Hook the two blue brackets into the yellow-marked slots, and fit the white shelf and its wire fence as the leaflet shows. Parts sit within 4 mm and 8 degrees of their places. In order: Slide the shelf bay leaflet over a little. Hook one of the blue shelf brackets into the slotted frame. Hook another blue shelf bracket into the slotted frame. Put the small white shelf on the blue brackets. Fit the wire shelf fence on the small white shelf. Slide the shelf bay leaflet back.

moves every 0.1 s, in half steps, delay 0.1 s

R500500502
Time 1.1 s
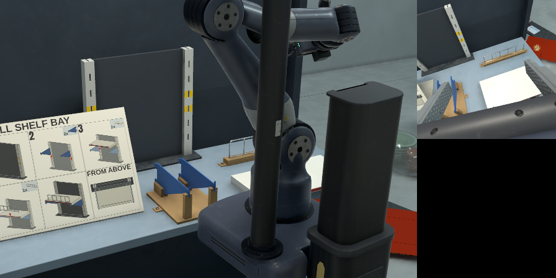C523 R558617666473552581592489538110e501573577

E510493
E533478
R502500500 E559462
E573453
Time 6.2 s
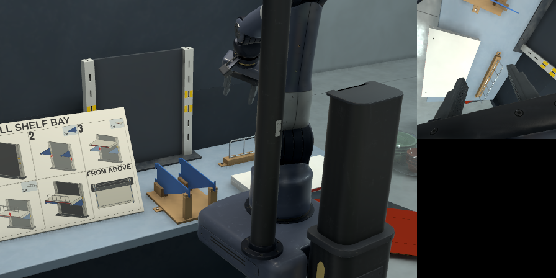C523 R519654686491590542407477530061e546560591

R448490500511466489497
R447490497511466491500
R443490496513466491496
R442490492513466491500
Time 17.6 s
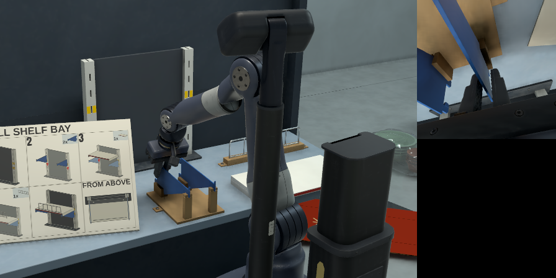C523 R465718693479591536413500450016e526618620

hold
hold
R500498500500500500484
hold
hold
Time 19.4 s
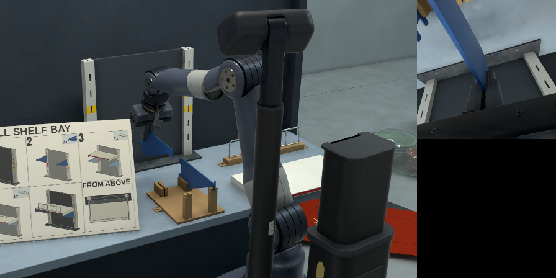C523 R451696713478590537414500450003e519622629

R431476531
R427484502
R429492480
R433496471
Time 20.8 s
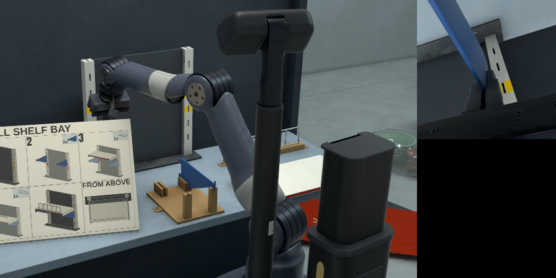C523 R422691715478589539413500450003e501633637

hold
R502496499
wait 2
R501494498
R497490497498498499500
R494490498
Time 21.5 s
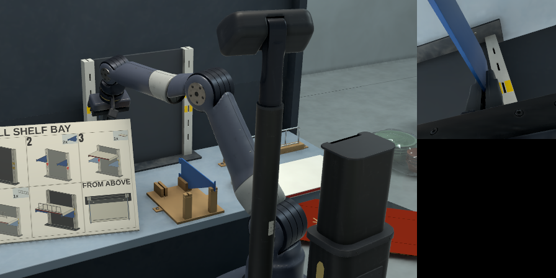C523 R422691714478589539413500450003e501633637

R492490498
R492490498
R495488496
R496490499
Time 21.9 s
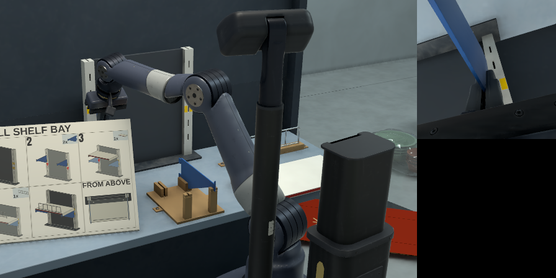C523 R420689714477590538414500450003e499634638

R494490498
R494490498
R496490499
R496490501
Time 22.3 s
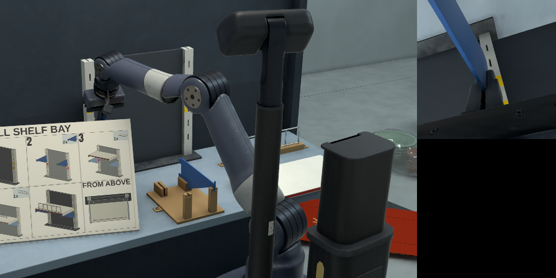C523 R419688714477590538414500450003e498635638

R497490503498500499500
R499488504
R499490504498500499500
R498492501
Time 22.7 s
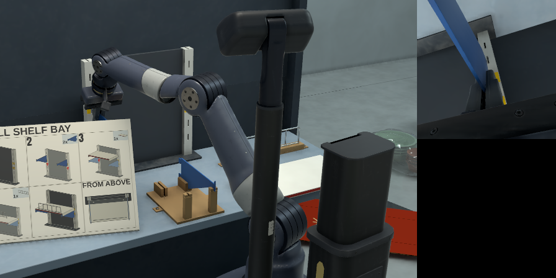C523 R417686715478590538414500450003e497637639

R498494499
R496494499
R496494499
R498496501
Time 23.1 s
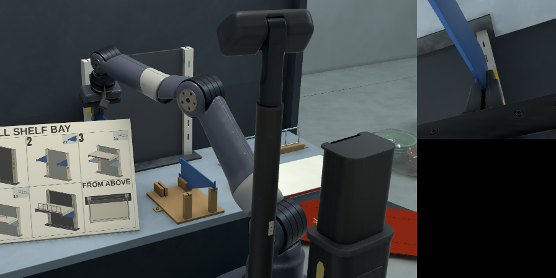C523 R416685715478590537413500450003e495638640

R496496505498498499500
R498496508
R498496508498498499500
R498496508499500498500
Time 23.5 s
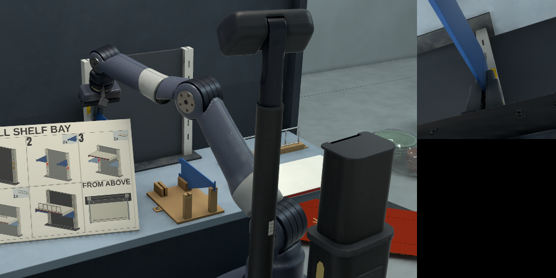C523 R416685717478591537414500449003e494640642

R498498508497500497500
R498502506
R501506502
R502510501
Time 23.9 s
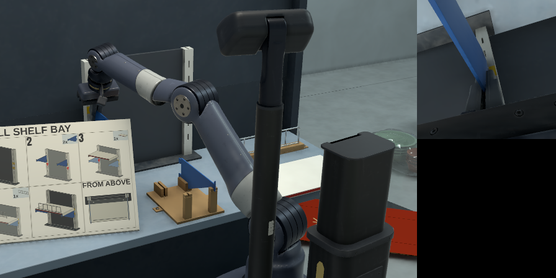C523 R415685718479591535414500449003e492643644

R502510499
R502506499
R502508499
R502508499
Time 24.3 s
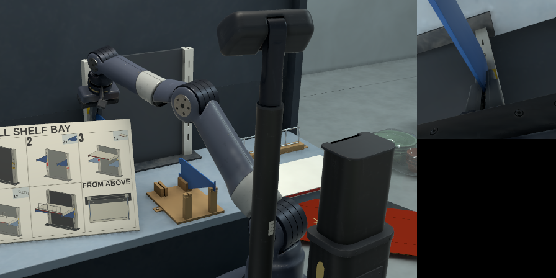C523 R415687718479591536414500449003e492643644

hold
hold
R502498501500500500500
hold
hold
hold
R502496499
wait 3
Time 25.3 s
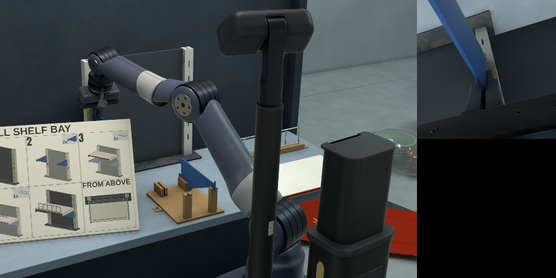C523 R415687718479591536414500449003e493642643

R502498499500500500519
hold
hold
hold
hold
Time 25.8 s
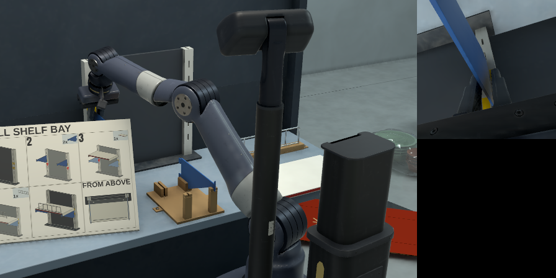C523 R415687718479591536414500449022e493642643

hold
R502494499
R504474499498500499500
R505450495496500499504
R514424485498500499500
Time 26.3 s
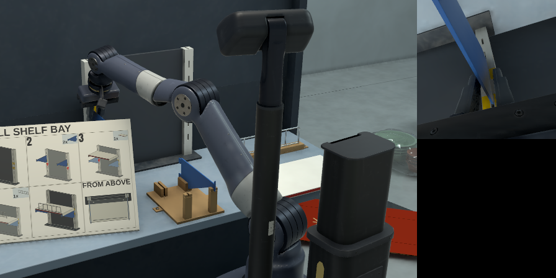C523 R415685718479591536414500449022e492643644

R527416477502500501500
R552438471504500501500
R571470468503500503500
R587492464505500504500
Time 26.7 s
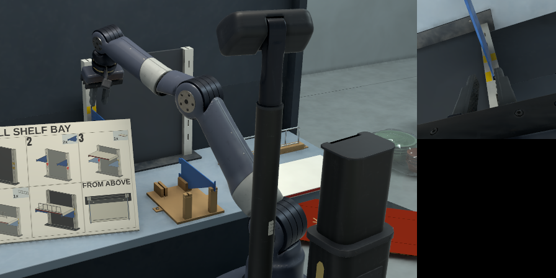C523 R421671714479591536414500449026e497637640

R596506461507500504503
R599520459507502504500
R601532460505502504505
R596542461505500504500
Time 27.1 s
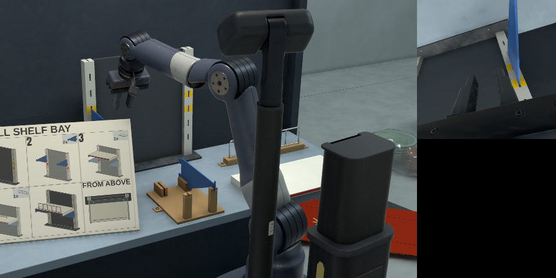C523 R440671706476588541414500450029e517621625

R594548462505500504500
R594550462506500502500
R591552463506500502505
R591552463507500504500
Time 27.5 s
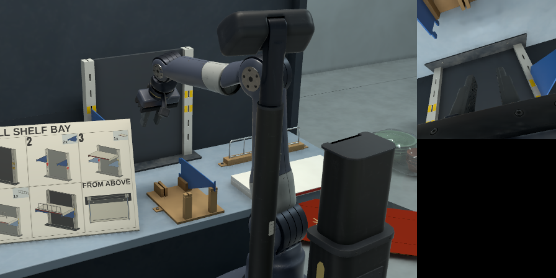C523 R462683697474585545414500450035e537615608

R589550465507502504500
R589550465505502504500
R587550464505500504504
R582546467506500502500
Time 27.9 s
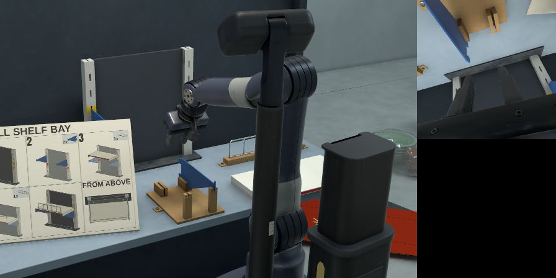C523 R482694690471582550413499450040e547614595

R566536473504500501500
R542524483502500501500
hold
R504502501
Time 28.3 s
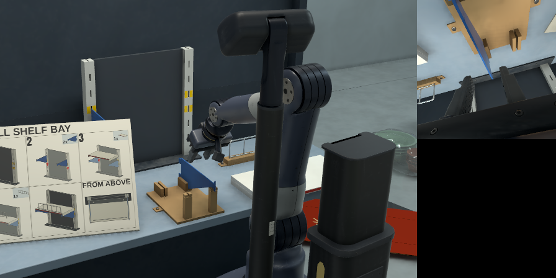C523 R493700685469580552414500450040e550615589

hold
R502500501500502500494
R494504513
R483514531502500501489
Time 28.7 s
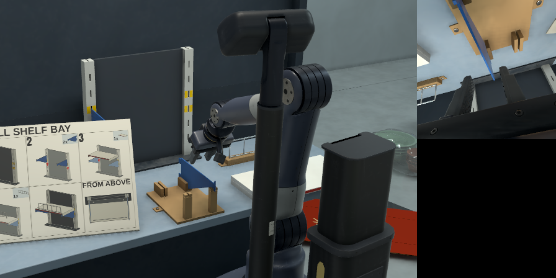C523 R494701685470580552413500450036e550615589

R471526550
R464536561502500501493
R465544559
R472550546501500502497
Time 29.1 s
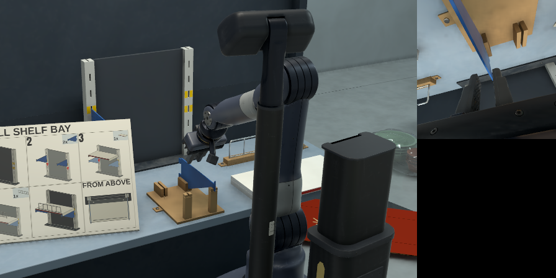C523 R488706694470579553413500450019e543614602

R482548534
R487542525
R492528514
hold
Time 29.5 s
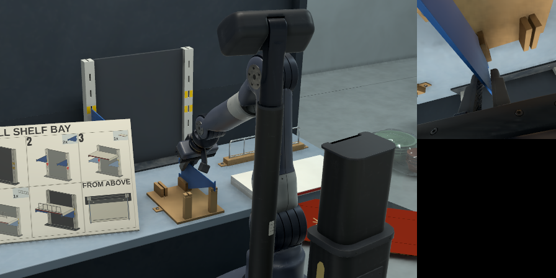C523 R483716703469579554413500450016e535616615

hold
R502500499500500500484
hold
hold
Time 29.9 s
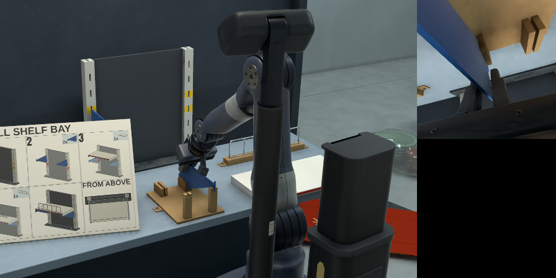C523 R483718703469579554413500450016e534616617

R500498500
hold
hold
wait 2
R500498500
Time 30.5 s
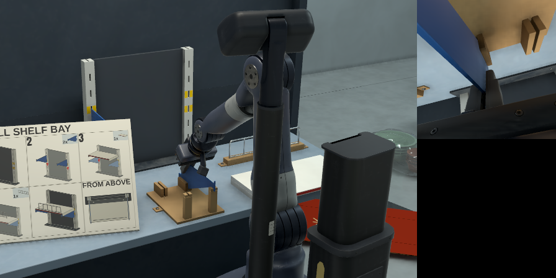C523 R483718703469579554413500450003e534616617

hold
R500498500
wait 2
R502476501
R502450501
R506428510
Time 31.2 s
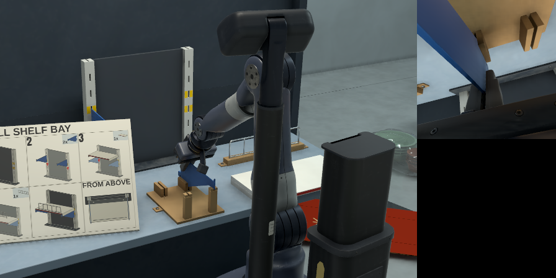C523 R483713703469578554413500450003e536615614

R509418526
R517428550
R523446573
R526460586
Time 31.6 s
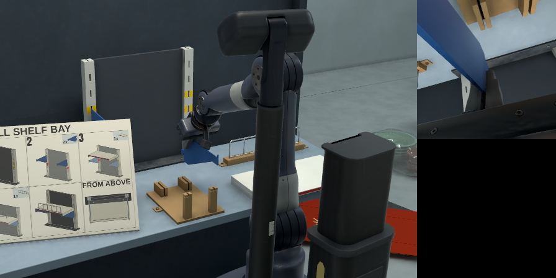C523 R485700711469579553413500450003e538615611

R526460586
R526460584
R526460584
R526460586
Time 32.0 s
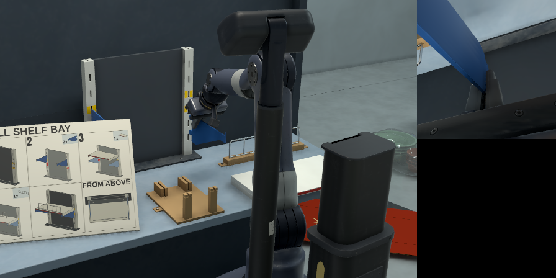C523 R491690732469579553413500450003e535618624

R522464583
R513472579
R505480572
R498488560
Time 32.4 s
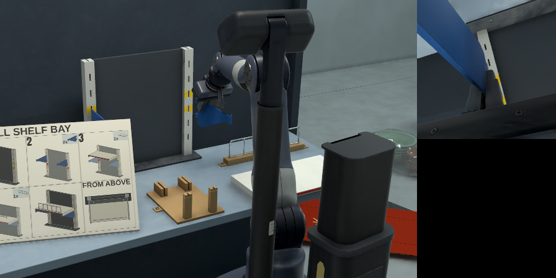C523 R494685750469579553413500450003e534622638

R497492547
R497496524
hold
R501496498
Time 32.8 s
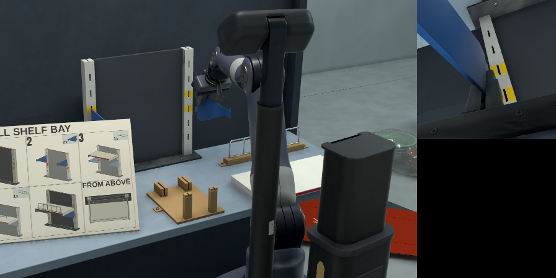C523 R494684756469578554413500450003e533625643

hold
hold
R497498497
R493498496
R489498495
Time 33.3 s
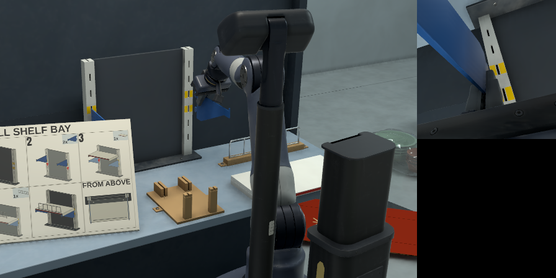C523 R493684756469578554413500450003e532625643

R490496497
R490496497499498502500
R490498497
R492498498502500501500
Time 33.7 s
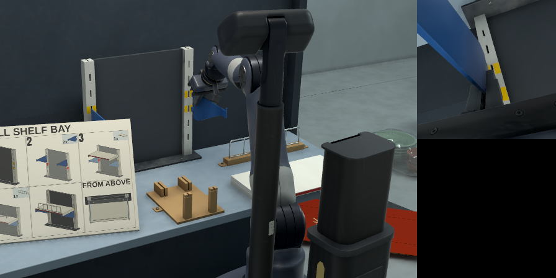C523 R490684756468578553414499450003e532625643

R492498500
R493498502
R495498505
R496496501
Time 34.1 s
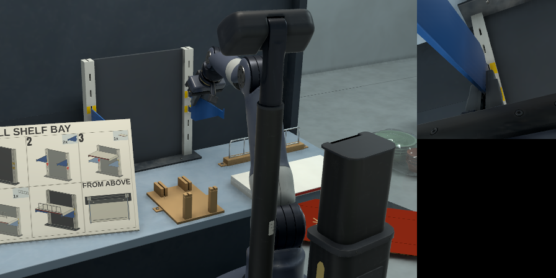C523 R489684756468578554414500450003e531626644

R494496500
R492496498
R494498498
R496496501
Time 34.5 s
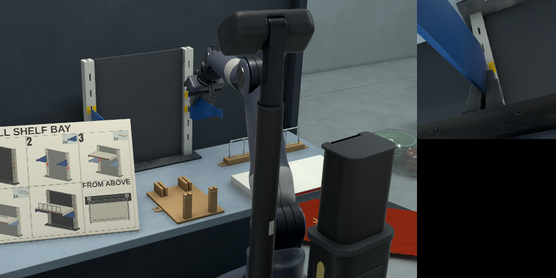C523 R488684757469578555413500451003e530626644

R495496505498498499500
R494496507
R496498507498498499500
R496498507
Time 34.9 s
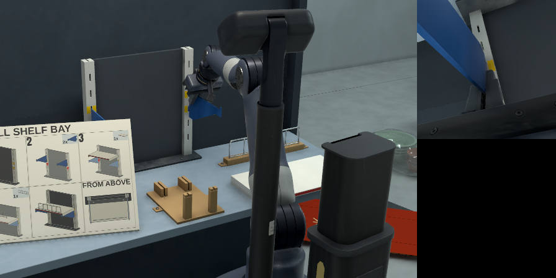C523 R487684759469578554413500450003e530627646

R496498507
R497502503498500499500
R500506500
R500510500
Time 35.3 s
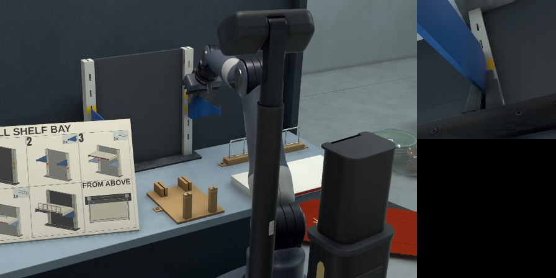C523 R486684760469579553414500450003e529628648

R500512500
R500510500
R500510500
hold
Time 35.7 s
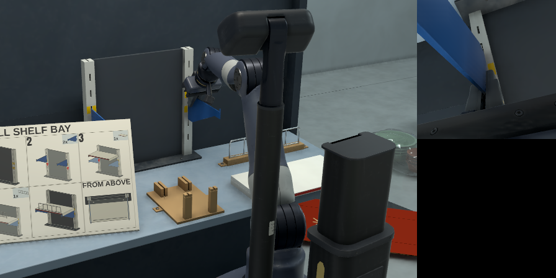C523 R486686760469579553414500450003e529628648

hold
R500498500500500500500
hold
hold
hold
R501498498
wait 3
R501498498500500500519
hold
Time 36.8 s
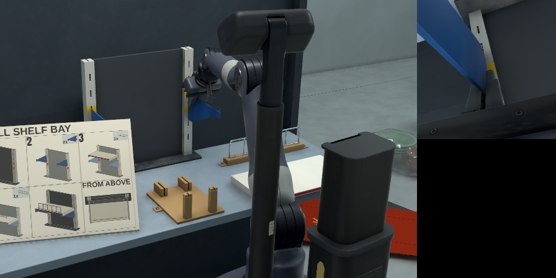C523 R486686760469578554413500450007e529628648

hold
hold
R502496499
R502478499498500499500
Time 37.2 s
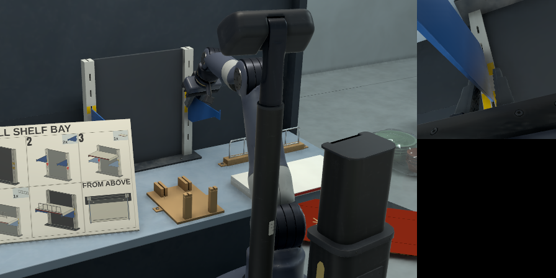C523 R486686760469579554414500450022e529628648

R504452495498500499504
R510426486
R524416474499502504500
R550434456496504515500
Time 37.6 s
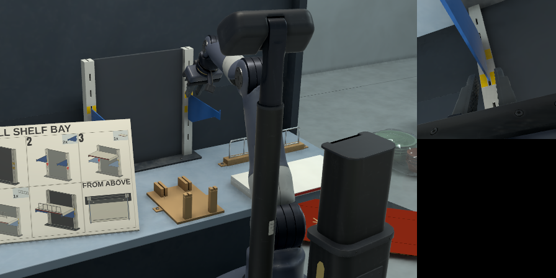C523 R487675758469579553413499450026e530627646

R571468445495506526500
R581492442493510531500
R584506438491510533500
R581520442491510531500
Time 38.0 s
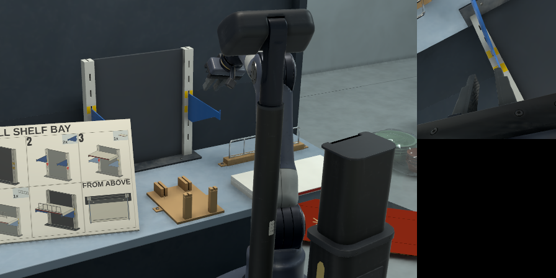C523 R503669746457574552413480455026e538620633

R581530442491510533500
R578536443491510533500
R578540445491510531500
R575540446491510531500
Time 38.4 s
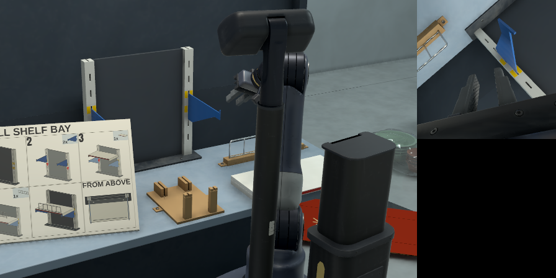C523 R522676732442564551418454465026e546616621

R575542446491508531500
R575542448491508531500
R577542449491510531500
R577542447491510533500
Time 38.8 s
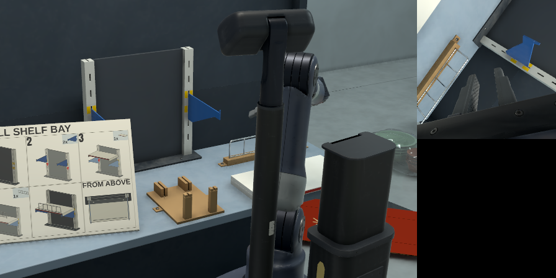C523 R539685721432552552429434473026e551616620

R577542447491510533500
R575542448491508531500
R577542447489508530500
R579542447489510532500
